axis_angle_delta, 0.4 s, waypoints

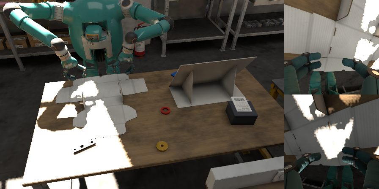R 467 -121 91, 4 30 -95, -18 -94 -30, 47, tips 0 -32 130, 12 31 131, -12 31 131. L 461 135 89, 5 -29 -95, 22 -93 30, 47, tips 0 33 129, 12 -31 131, -12 -31 131. Base. Camera 1594 70 902, -74 13 -66, 17 99 0

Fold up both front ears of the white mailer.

right position: -6.8 -3.1 -3.3; rotation: 0.04 -0.07 1.00 10.9; gripper: 4.7; index: 0.0 0.1 0.0; middle: 0.0 0.0 0.0
left position: -7.0 2.7 -3.3; rotation: -0.02 -0.07 -1.00 11.2; gripper: 4.7; thumb: 0.0 0.0 0.1; index: 0.0 0.0 0.0; middle: 0.0 0.1 0.0
base: 0.0 0.0 0.0
